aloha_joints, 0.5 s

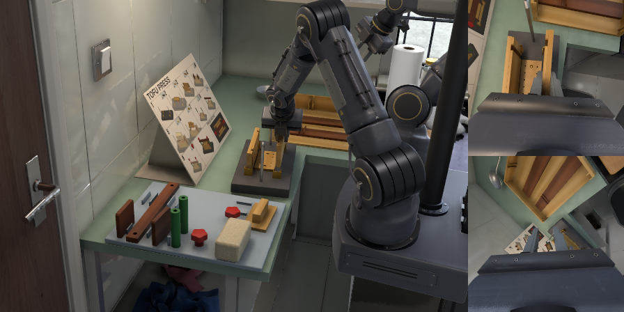R joints 3 -39 -23 123 -30 54 -77, 250 -434 1114, 50 -16 -85, -68 54 -50, 29. L joints -47 55 -6 97 33 18 114, 400 -218 918, 11 -54 -83, -98 -21 0, 14. Torso joints 525. Base. Camera 2 1231 1598, 32 -84 -45, -93 -37 3
[-0.820, 0.952, -0.104, 1.685, 0.575, 0.313, 1.995, 0.13, 0.049, -0.678, -0.400, 2.149, -0.523, 0.944, -1.344, 0.26, 0.525, 0.000, 0.000, 0.000]

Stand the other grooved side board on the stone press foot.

[-0.811, 0.957, -0.099, 1.686, 0.576, 0.307, 1.987, 0.09, 0.050, -0.676, -0.395, 2.150, -0.522, 0.942, -1.339, 0.26, 0.525, 0.000, 0.000, 0.000]
